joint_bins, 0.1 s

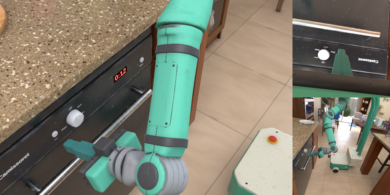R joints -61 77 -129 56 -132 93 -44, 383 671 767, 91 0 -42, 0 100 0, 0. Camera -31 941 1400, 41 -56 -71, -81 -59 0

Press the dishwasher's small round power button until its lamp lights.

128 126 132 129 124 131 128 1
